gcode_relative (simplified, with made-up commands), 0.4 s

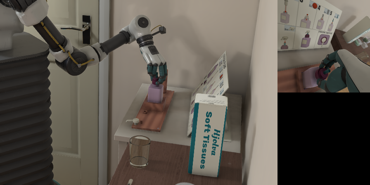R 518 -300 129, -1 0 -100, -3 -100 0, 24, tips 14 27 124, 24 66 125, 6 66 125, -10 43 56, -22 41 51. Base. Camera -581 -1589 823, 56 72 -41, 80 -60 4

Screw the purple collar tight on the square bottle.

G91 G1 X-0.9 Y0.3 Z-0.3 A0.0 B0.0 C-5.8 S9.7
